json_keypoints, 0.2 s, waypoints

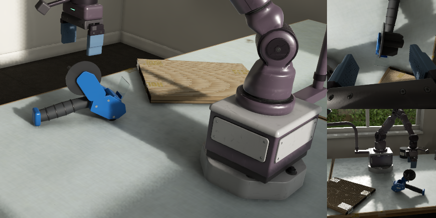R 431 157 960, -1 0 -100, 99 -10 -1, 94. Camera -472 967 1346, 56 -72 -41, -76 -65 10
{"arm": {"points": [431.9, 156.3, 1079.6, 374.6, 162.3, 959.9, 488.0, 150.9, 959.3]}}

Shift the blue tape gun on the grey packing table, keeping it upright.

{"arm": {"points": [442.8, 151.0, 1069.6, 387.6, 164.9, 949.6, 497.8, 135.9, 949.6]}}
